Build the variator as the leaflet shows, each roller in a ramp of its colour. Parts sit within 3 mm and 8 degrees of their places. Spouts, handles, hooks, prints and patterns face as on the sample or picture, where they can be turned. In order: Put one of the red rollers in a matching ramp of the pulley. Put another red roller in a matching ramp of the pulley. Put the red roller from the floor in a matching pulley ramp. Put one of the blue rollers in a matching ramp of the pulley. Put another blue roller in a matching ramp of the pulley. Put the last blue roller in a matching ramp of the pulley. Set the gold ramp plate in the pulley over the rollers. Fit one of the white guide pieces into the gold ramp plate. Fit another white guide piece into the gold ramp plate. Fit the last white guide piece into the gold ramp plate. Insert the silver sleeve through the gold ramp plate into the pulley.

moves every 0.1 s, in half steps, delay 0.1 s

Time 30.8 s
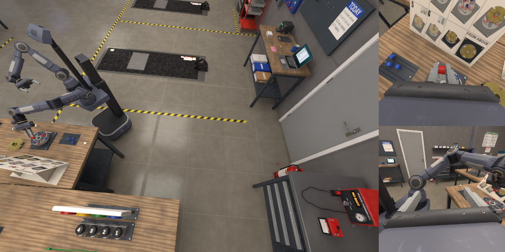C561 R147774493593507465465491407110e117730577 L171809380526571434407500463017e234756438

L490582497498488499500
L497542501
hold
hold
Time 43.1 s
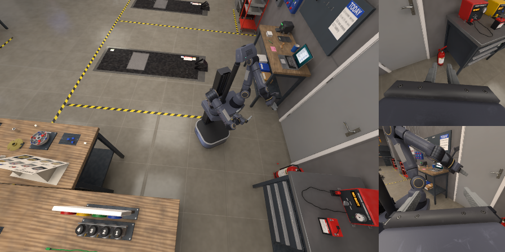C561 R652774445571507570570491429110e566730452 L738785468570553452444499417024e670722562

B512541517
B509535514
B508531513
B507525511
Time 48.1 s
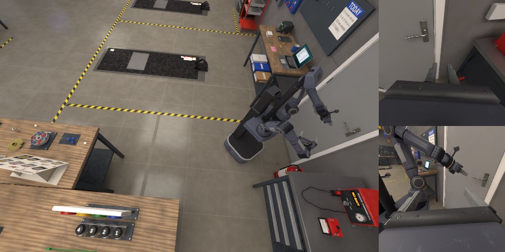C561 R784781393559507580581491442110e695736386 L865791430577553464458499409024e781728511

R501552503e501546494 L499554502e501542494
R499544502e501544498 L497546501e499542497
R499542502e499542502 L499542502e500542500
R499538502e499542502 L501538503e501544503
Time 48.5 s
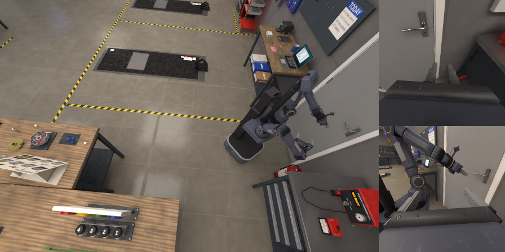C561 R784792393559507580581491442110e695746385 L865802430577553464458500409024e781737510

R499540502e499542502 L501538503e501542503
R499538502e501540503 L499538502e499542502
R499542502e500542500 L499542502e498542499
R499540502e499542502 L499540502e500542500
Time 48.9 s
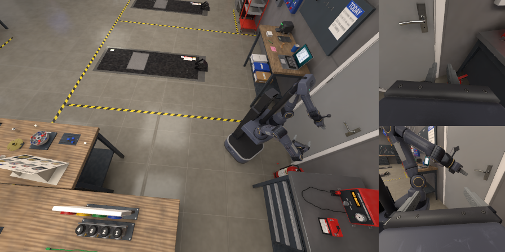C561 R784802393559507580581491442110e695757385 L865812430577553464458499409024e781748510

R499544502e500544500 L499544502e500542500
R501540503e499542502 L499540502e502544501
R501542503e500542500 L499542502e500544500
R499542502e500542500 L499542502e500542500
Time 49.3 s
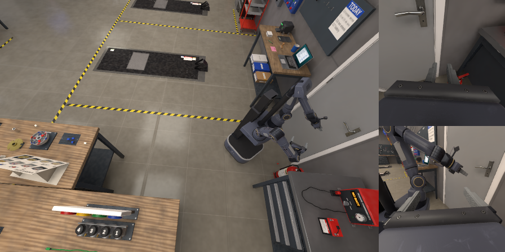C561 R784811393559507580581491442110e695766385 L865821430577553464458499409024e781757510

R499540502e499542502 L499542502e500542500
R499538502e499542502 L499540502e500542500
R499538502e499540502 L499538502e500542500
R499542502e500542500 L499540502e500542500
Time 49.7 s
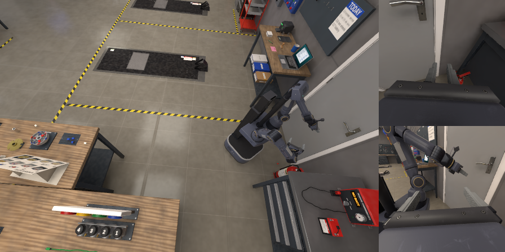C561 R784818393559507580581491442110e695773385 L865829430577553464458499409024e781764510

R499542502e500542500 L500542500e500542500
R499542502e500542500 L499542502e500542500
R499540502e500542500 L499540502e502542501
R499538502e499542502 L501538503e501542503
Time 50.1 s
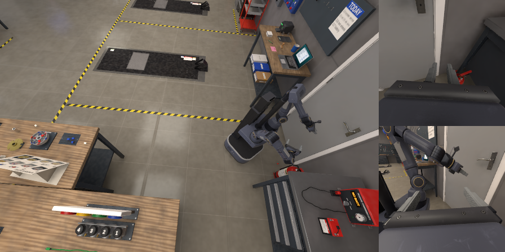C561 R784827393559507580581491442110e695782385 L865838430577553464458499409024e781773510

R501532503e500540504 L501532503e500544504
R501526503e499536506 L499526502e499542506
R499516502e500522504 L499516502e500526504
Re499510502 Le500510500
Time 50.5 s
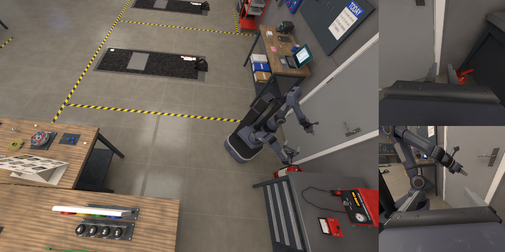C561 R784835393559507580581491442110e695791386 L865845430577553464458499409024e781783511

hold
hold
hold
hold
R499506502 L499504502
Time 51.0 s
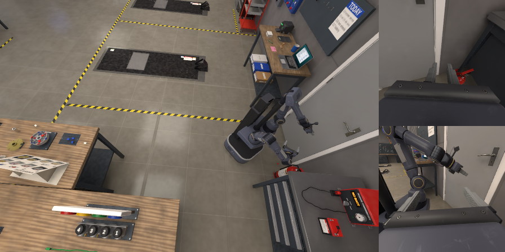C561 R784835393559507580581491442110e695791386 L865846430577553464458499409024e781783511

R499514502e500514500 L499514502e500514500
R499524502e499526502 L500524500e502528501
R501532503e499536502 L500532500e501538503
R501538503e500540500 L499540502e500540500
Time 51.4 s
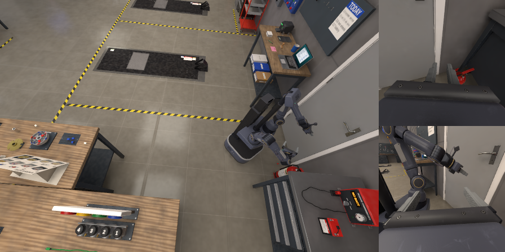C561 R783839393559507580581491442110e695794386 L865849430577553464458499409024e781786511

R499548502e502546497 L499550502e500542496
R499552502e501546494 L499552502e500540493
R500548500e500544496 L499548502e500540496
R500542500e501542498 L499542502e500540500
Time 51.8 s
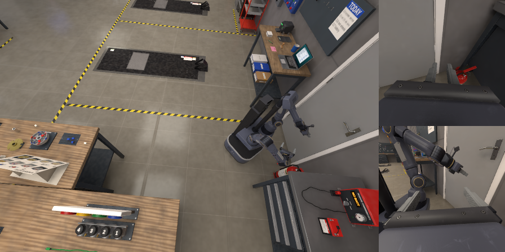C561 R784851393559507580581491442110e695805385 L865861430577553464458500409024e781796510

R499540502e500542500 L499540502e500542500
R499542502e500542500 L500542500e501542498
R499540502e501542503 L500540500e500542500
R499542502e500542500 L499542502e500542500
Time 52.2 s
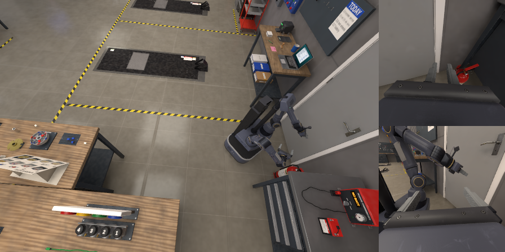C561 R784859393559507580581491442110e695812385 L865869430577553464458500409024e781803510

R499540502e500542500 L501540503e499542502
R499542502e500544500 L499542502e500542500
R501540503e500542500 L499540502e500544500
R499540502e500542500 L499538502e499542502
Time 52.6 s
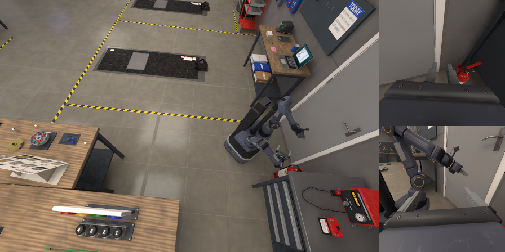C561 R784868393559507580581491442110e695821385 L865878430577553464458499409024e781812510

R500540500e500542500 L500540500e500542500
R500542500e500542500 L500544500e501542498
R499542502e500542500 L499544502e501542498
R499540502e499542502 L501540503e501544503
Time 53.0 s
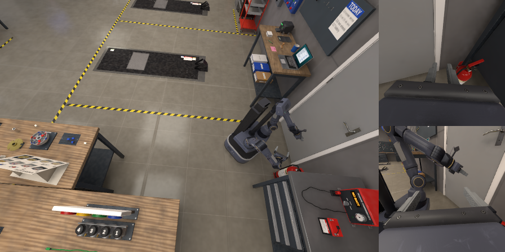C561 R784876393559507580581491442110e695830385 L865887430577553464458499409024e781821510

R499540502e500542500 L499540502e499544502
R501542503e500542500 L499542502e500542500
R499542502e500542500 L499542502e500542500
R499542502e500542500 L500540500e500542500
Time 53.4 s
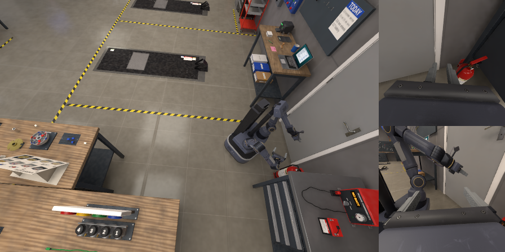C561 R784886393559507580581491442110e695839385 L865896430577553464458499409024e781830510

R500540500e500542500 L500540500e500542500
R500538500e500542500 L499538502e500542500
R499534502e500540504 L499534502e500544504
R499524502e498534508 L500524500e499542509
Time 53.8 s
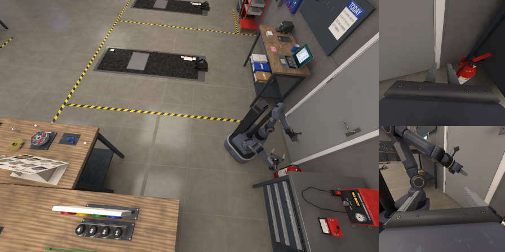C561 R784895393559507580581491442110e695850385 L865905430577553464458499409024e781841510

R501516503e499522506 L500516500e501528505
L501506503
R499500502
hold
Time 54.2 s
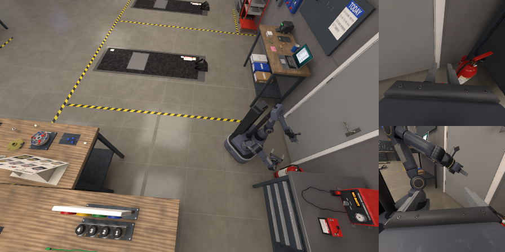C561 R784897393559507580581491442110e695853386 L865907430577553464458499409024e781845511

hold
L505544491502496501514
L512584484502494504500
L511584486502494504500
L506556490501496503500
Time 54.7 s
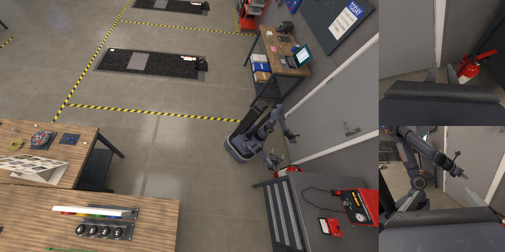C561 R783897393559507580581491442110e695852386 L866916428577554467460500408026e787842504

L505546491501498503500
L505544491501498503500
L507542492501496503500
L508548491499496502500
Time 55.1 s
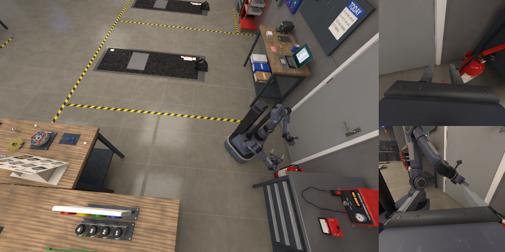C561 R784897393559507580581491441110e695852386 L867927426577556469463500407038e811843502

L507556488499496502500
L508564486501496503500
L509576485502494504500
L513594482502494504500
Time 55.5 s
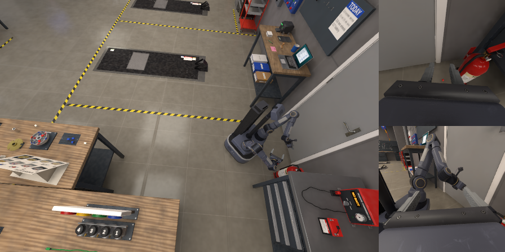C561 R784897393559507580581491441110e695852386 L870940423576558472466500406038e850862496

L512604479502494504500
L513608478501492505500
L513606478501492505500e565604434
L515608479501492505500e554604442
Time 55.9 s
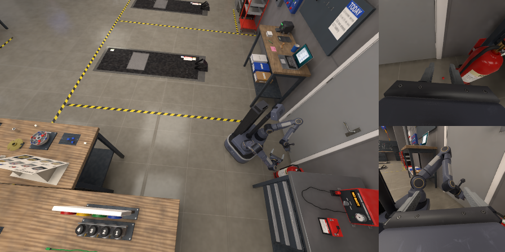C561 R784897393559507580581491441110e695852386 L872959419576561476470500405038e864877484

L514606481501492505500e539600447
L512604479501492505500e529594452
L513606478501492505500e521594457
L513604478501494505500e517596468
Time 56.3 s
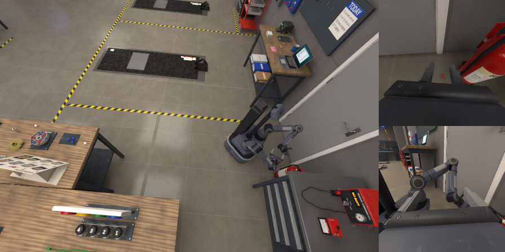C561 R784897393559507580581491441110e695852386 L876985414574564482477500403038e875904470

L514602481500494507500e512596479
L514606481500492507500e506596478
L515606479501492505500
L513608478501492505500
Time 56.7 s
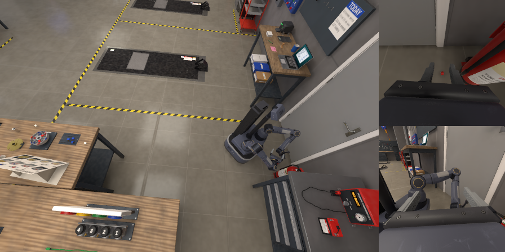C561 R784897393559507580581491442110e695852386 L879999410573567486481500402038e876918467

L513604478500494504500
L512602479499494506500
L509574485500496504500
L506530494
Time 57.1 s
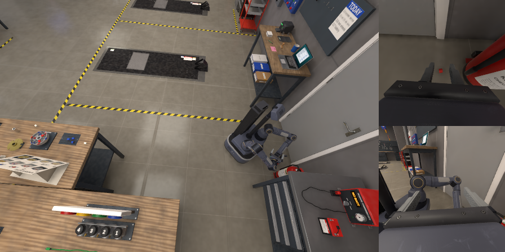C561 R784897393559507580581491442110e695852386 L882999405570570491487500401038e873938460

L501502498
hold
hold
hold
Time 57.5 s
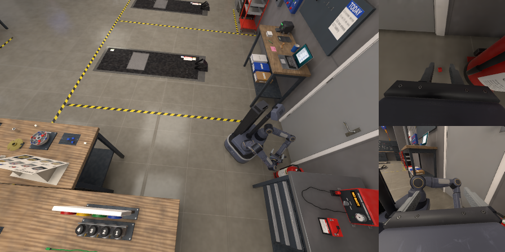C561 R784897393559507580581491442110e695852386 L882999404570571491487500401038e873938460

hold
hold
L499498497
hold
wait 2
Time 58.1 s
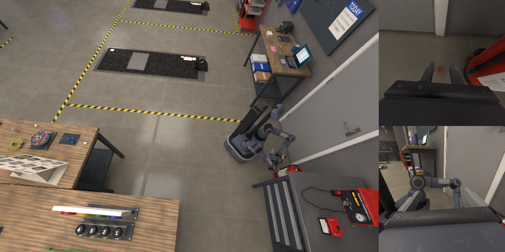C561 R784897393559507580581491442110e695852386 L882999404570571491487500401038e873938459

L511530502500492500500
L521562501500484500500
L525578501500482500500
L523578500500482500500
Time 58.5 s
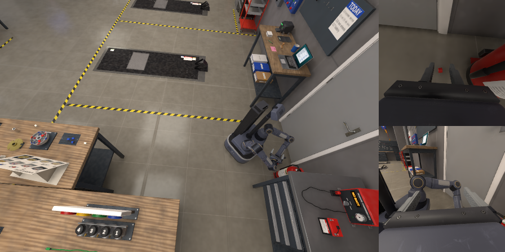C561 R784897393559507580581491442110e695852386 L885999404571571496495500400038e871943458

L523574500500482500500
L521568501499484502500
L513542501
L504514500498496499500
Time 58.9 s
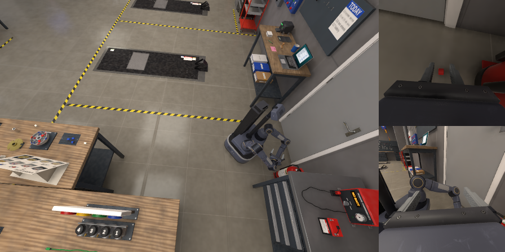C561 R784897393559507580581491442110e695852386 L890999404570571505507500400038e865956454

hold
L500498500500500500500
hold
hold
L500522500
